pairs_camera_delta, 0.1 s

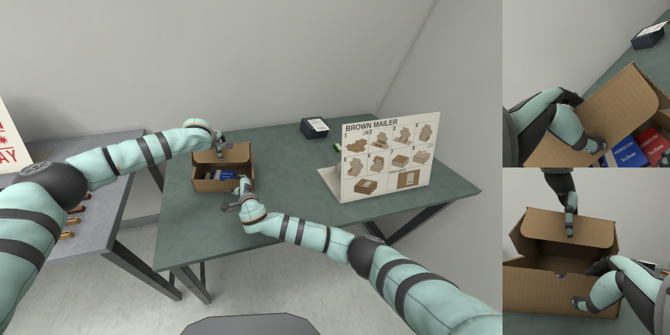R -66 66 686, -55 7 83, 33 -90 30, 29, tips 12 19 104, 17 60 105, 3 60 106. L -107 -64 676, 16 57 80, 3 81 -58, 57, tips 13 -4 104, 18 -73 105, 4 -73 105. Base. Head -2 39. Camera 596, 0 -71 -71

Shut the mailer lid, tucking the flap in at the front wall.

R: position x=+0 y=+0 z=+0 rotation rx=+0.0 ry=+0.1 rz=+0.0 grip=-1 thumb thumb_x=+0 thumb_y=+1 thumb_z=+0 index index_x=+0 index_y=-1 index_z=+0 middle middle_x=+1 middle_y=+0 middle_z=+0 | L: position x=+0 y=+8 z=+1 rotation rx=+5.8 ry=+0.1 rz=+0.0 grip=-5 thumb thumb_x=-1 thumb_y=-4 thumb_z=+0 index index_x=+0 index_y=+0 index_z=+0 middle middle_x=+0 middle_y=+0 middle_z=+0 | base forward=+0 left=+0 turn_left=+0.0
